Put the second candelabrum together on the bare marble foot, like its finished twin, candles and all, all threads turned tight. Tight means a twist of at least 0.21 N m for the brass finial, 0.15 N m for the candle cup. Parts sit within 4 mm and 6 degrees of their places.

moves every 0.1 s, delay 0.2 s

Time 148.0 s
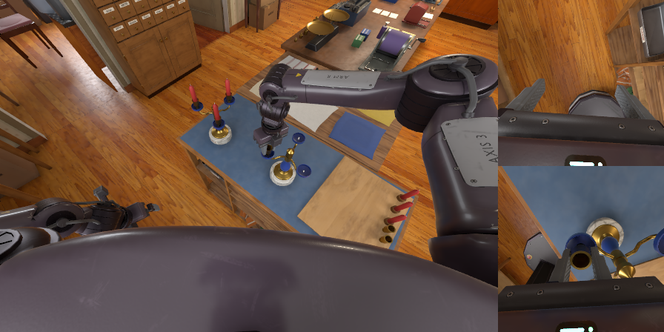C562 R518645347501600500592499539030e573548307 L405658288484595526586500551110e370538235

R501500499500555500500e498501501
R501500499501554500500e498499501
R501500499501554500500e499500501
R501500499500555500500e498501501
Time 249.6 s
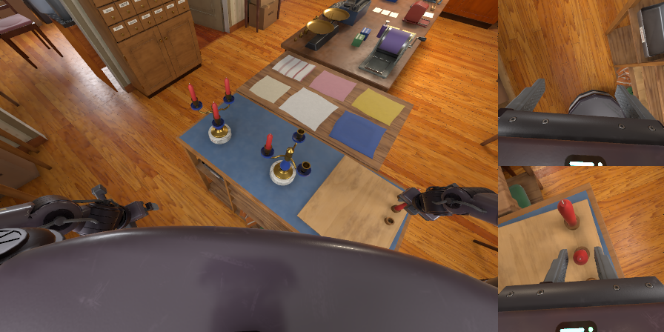C562 R658677304535591524557500418040e630555240 L404656288484595526586501551110e369536236

R500499500
R500499500500500500496
hold
hold
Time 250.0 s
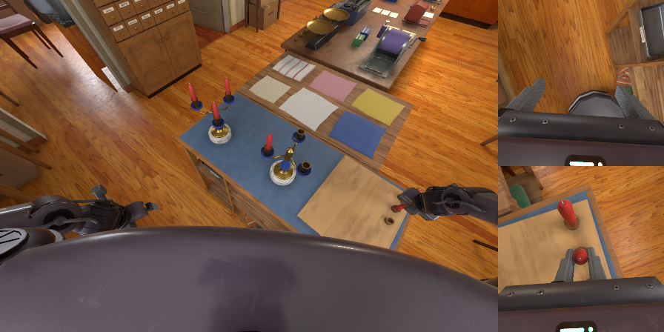C561 R658677304535591524557500418019e630555240 L404656288484595526586501551110e369536236

R499489499
R498478500
R493468505500498500500
R485462511500496500500
R474460522499493501500
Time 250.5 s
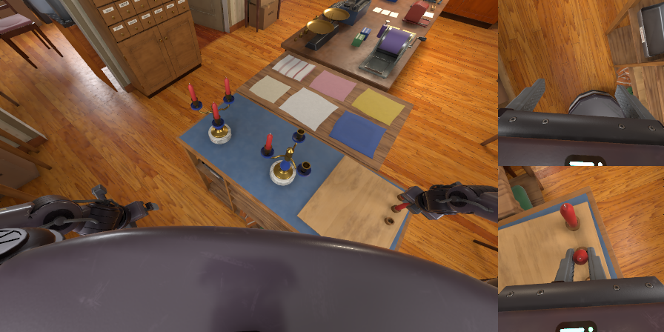C562 R658673305535591524557500418019e630553237 L404656288484595526586501551110e369536236

R464462531499490501500
R456466536499488501500
R453470537499487501500
R451472536500486502500
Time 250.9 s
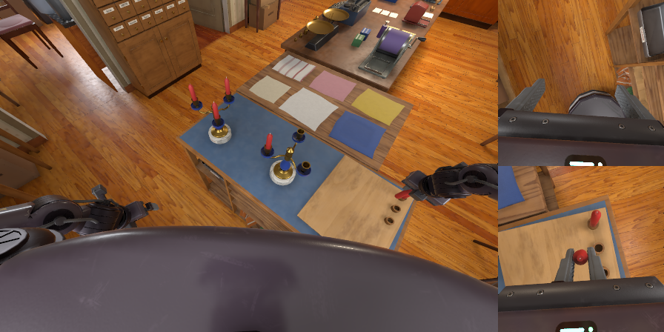C561 R647656314531591527565500424019e630551233 L404656288484595526586501551110e369536237

R450473534500486502500
R450472533501486501500
R450470534502486501500e496496530
R451469533502486500500e494493532
